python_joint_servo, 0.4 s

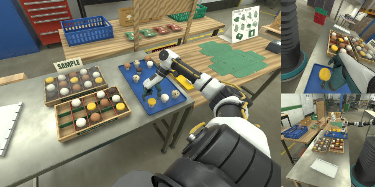R joints 9 63 90 102 -90 -54, 366 -435 916, -23 12 -97, 49 87 0, 38, tips 15 10 124, 15 84 126, 6 43 74, -10 40 66, -21 39 60. Torso joints 369. Base. Head -43 46. Camera 61 -61 1471, 49 -47 -73, -68 -73 1
arm.servo_j([0.155, 1.103, 1.564, 1.775, -1.563, -0.940])
arm.gripper.move(0.038)
arm.move_thumb(0.015, 0.010, 0.124)
arm.move_index(0.015, 0.084, 0.126)
arm.move_middle(0.006, 0.043, 0.074)
arm.move_ring(-0.010, 0.040, 0.066)
arm.move_little(-0.021, 0.039, 0.060)
torso.move(0.369)
base.move(0.000, 0.000, 0.000)
head.move(-0.751, 0.800)

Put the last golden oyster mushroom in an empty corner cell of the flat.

arm.servo_j([0.160, 1.061, 1.539, 1.732, -1.570, -0.962])
arm.gripper.move(0.029)
arm.move_thumb(0.015, 0.016, 0.124)
arm.move_index(0.015, 0.076, 0.126)
head.move(-0.748, 0.800)
